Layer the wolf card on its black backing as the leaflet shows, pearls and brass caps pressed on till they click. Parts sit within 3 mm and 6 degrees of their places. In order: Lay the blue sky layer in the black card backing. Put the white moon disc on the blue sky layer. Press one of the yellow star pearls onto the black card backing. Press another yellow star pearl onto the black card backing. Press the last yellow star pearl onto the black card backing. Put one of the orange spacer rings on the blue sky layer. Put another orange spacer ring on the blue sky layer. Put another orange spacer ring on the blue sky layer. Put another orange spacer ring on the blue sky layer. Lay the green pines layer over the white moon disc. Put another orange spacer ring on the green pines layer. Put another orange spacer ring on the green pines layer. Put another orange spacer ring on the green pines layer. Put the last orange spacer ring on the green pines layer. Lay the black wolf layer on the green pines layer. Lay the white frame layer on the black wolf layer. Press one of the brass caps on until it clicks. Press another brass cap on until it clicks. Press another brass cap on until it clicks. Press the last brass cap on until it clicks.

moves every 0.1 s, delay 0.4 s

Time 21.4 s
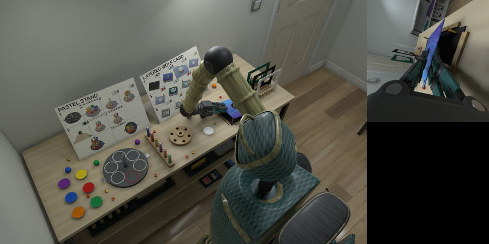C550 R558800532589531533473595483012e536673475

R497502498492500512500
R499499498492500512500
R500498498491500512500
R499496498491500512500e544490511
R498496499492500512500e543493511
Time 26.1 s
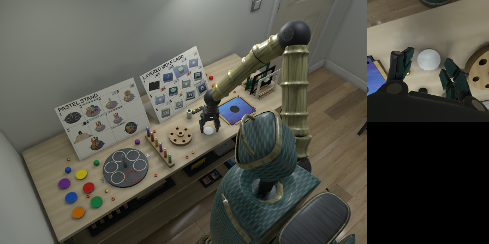C550 R537807500500600500400500491072e606652485

R499500500
hold
R499498500
R501492501500500500494
R505484504
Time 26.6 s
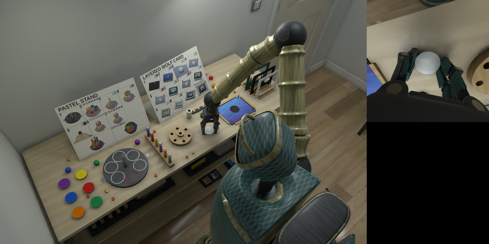C550 R537809500500600500400500491056e603652485

R516476515e538497497
R527472527e554500497
R536474536e559505497
R541479540e556509497
R543488543e549512499
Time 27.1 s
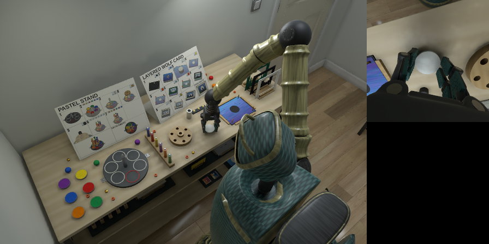C550 R538804501500600500400500491056e607651484

R544499544e540516503
R544510544e533519507
R542517541e525520509
R535520534e517519510
R526520525e510516510
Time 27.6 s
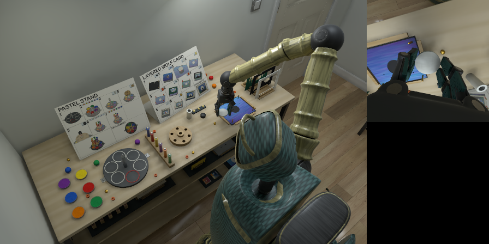C550 R559793523499600500400499491056e638655483

R515518515e502511509
R507514506e497506507
R502507502e497502503
hold
R499499499
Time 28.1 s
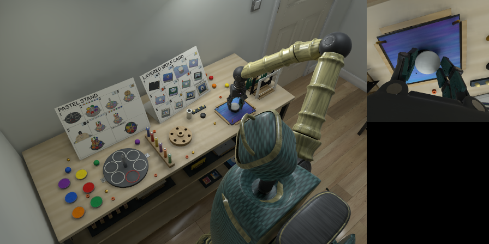C550 R578803541499600499400499491056e652666488

hold
hold
R499500500
R499501500
R499504500
R500506501
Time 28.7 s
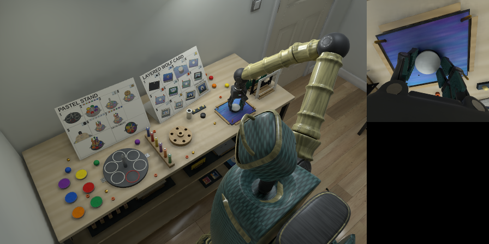C550 R579806542500600500400500491056e651668490

R500505501
R500503500
R500501499
hold
hold
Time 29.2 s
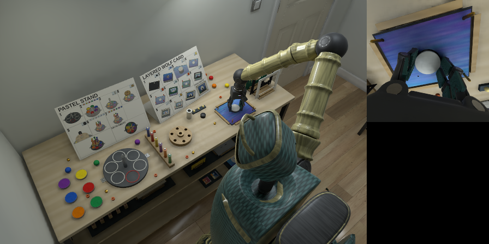C550 R579808543500600500400500491056e650668491

hold
R499500499500500500510
R500500499
hold
R500499500
R499495500
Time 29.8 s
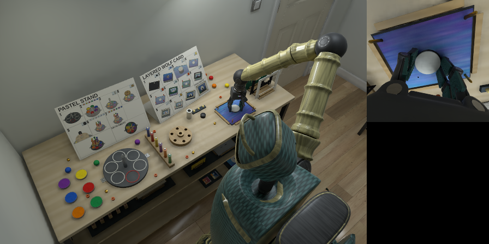C550 R579808543500600500400500491056e650669491

R499488500
R492479499500498500460e504495494
R480473499500495500460e498494496
R465477500500490500460e485495503
R449487500500486500475e470500512
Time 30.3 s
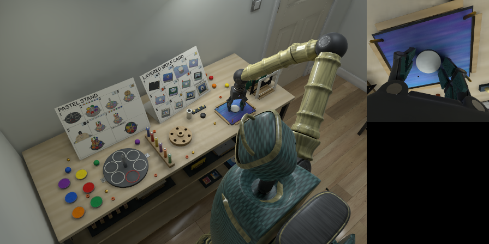C550 R579807543500600500400500491066e650668491

R440495500500484499500e460504518
R438498500500483500500e457507519
R440499499500483501500e458507517
R442499499500484501500e459508516
R448502499500486501500e463510514
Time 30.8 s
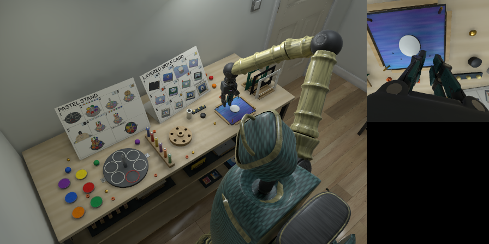C550 R560797542500600500403500474020e644666492

R457506500500488501500e469510512
R472509500500492501500e478509509
R486511500e488507506
R496509499500499501500
hold
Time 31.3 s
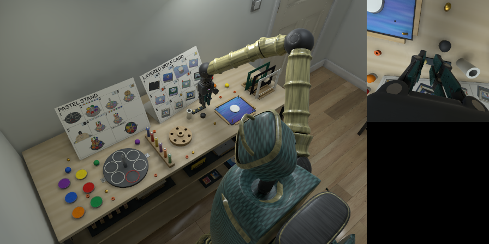C550 R530797542501600500415501447020e620670500

R500500500
R500500500
hold
R501504499500500500494
R501510498
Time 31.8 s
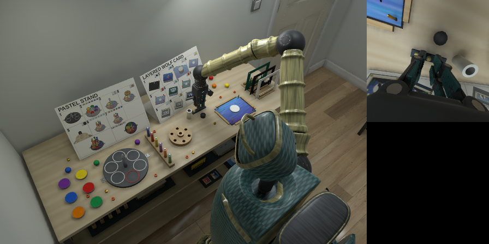C550 R524801542500600500418500442020e613673503

R500514498
R499512499
R499508499501500500500
R500504499
R500502499
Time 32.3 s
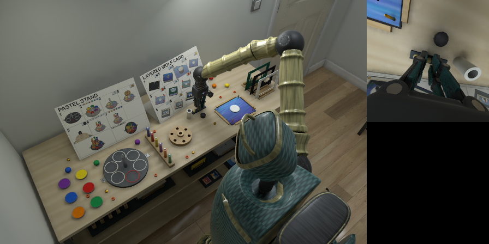C550 R524804541500600499418500442014e613674504

hold
R499500500500500500486
hold
hold
hold
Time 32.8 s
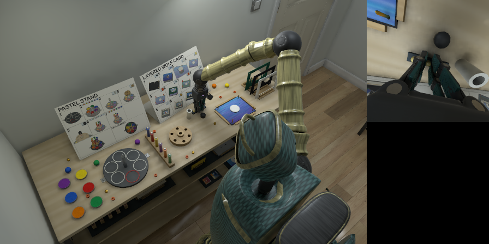C550 R524807541500600500418500442014e610675505

R501495500
R503488500500499500500
R513480503500495500500e524497496
R529474507500488500500e543499495
R544474510499483500500e556502494
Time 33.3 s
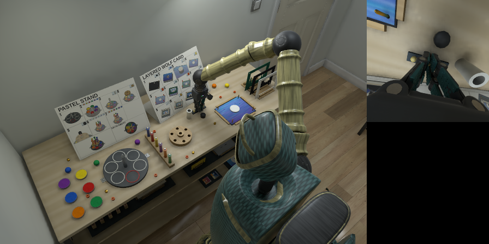C550 R524807541500600500418500442005e610675505

R554478513499479500500e564506492
R559486514500476500500e566513491
R561496514500475499500e564520491
R561506514500476499500e558525492
R558514514500478499500e552528493
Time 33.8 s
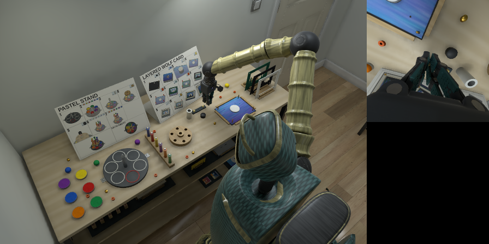C550 R539795545499600500432499427005e628674502

R550518512500481499500e542527494
R539520509501484499500e530523496
R525518505501489499500e518516498
R513515502500495499500e507510501
R505510501500498499500e500505502
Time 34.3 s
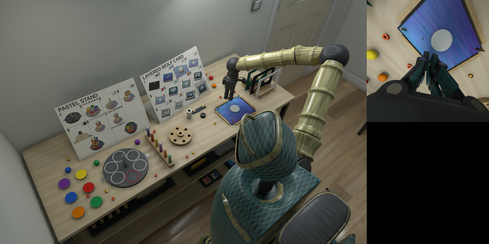C550 R571797553499600500470499405005e662686498

Re499501501
hold
hold
hold
R498500499
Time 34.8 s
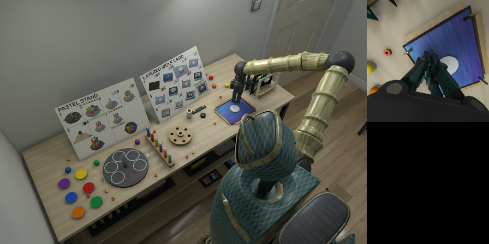C550 R581805556500600500483500401005e672694497

hold
R499503500
R499506500
R499508500
R499508499
